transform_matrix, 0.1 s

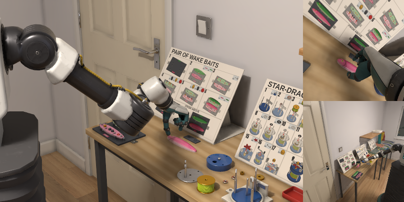R 382 -643 55, 0 0 -100, 43 -90 0, 28, tips 15 17 124, 15 76 125, 7 43 74, -10 40 66, -21 39 60. Base. Camera -1195 -222 837, 91 -19 -38, -22 -98 -2
matrix: 0.901 0.433 0.001 0.382 0.433 -0.901 0.001 -0.643 0.002 0.000 -1.000 0.055; gripper: 0.028; thumb: 0.015 0.017 0.124; index: 0.015 0.076 0.125; middle: 0.007 0.043 0.074; ring: -0.010 0.040 0.066; little: -0.021 0.039 0.060
base: 0.000 0.000 0.000

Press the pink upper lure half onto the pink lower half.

matrix: 0.901 0.433 0.001 0.365 0.433 -0.901 0.000 -0.661 0.001 0.001 -1.000 0.037; thumb: 0.015 0.016 0.124; middle: 0.007 0.044 0.073; ring: -0.010 0.041 0.065
